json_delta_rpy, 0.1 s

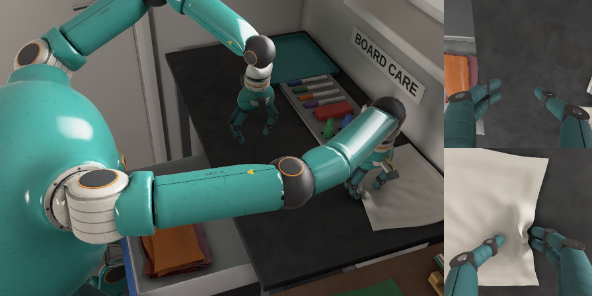R 701 -271 818, 3 0 -100, -99 16 -3, 45, tips 0 -32 146, 12 30 147, -12 30 147. L 517 -33 891, -1 0 -100, 99 -17 -1, 54, tips 0 36 146, 12 -35 147, -12 -35 147. Base. Camera 57 -749 1622, 34 65 -68, 89 -46 -1

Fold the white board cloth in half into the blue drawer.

{"right": {"position": {"x": 0.4, "y": -0.3, "z": 0.0}, "grip": 0.35, "thumb": {"thumb_x": 0.0, "thumb_y": 1.6, "thumb_z": -0.5}, "index": {"index_x": 0.0, "index_y": -1.7, "index_z": -0.6}, "middle": {"middle_x": 0.0, "middle_y": -1.7, "middle_z": -0.5}}, "left": {"grip": 0.44}}
